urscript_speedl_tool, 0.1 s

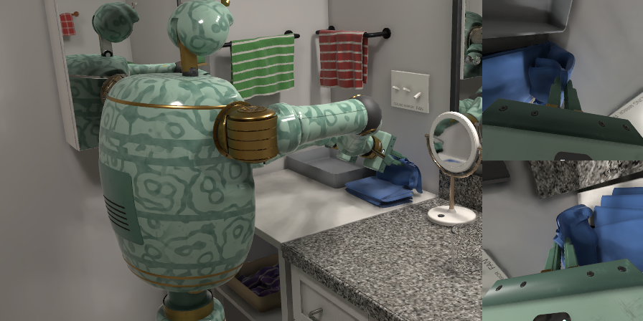R 438 537 1728, 76 47 44, -42 88 -23, 8. L 389 538 1817, 87 46 20, 41 -88 24, 8. Base. Camera 1508, -2 28 96, 100 7 0

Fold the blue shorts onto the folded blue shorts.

speedl(in_tool([-0.002, 0.072, -0.035, 0.00, 0.00, 0.00]), a=5) # right
rq_move(245) # right
speedl(in_tool([-0.009, -0.071, -0.035, 0.04, 0.01, -0.01]), a=5) # left
rq_move(244) # left
set_base([0.000, 0.000, 0.00])
